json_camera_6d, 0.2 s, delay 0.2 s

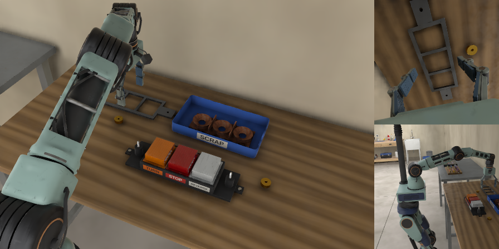R -191 -111 1210, -5 73 68, -39 62 -68, 113. Base. Camera 1660, 4 -73 -68
{"arm": {"position": [-0.191, -0.111, 1.210], "rotation": [0.920, 0.299, -0.254, -0.389, 0.617, -0.684], "gripper": 0.113}, "base": [0.000, 0.000, 0.000]}

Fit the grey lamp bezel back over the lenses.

{"arm": {"position": [-0.192, -0.094, 1.226], "rotation": [0.920, 0.299, -0.254, -0.389, 0.617, -0.684], "gripper": 0.113}, "base": [0.000, 0.000, 0.000]}
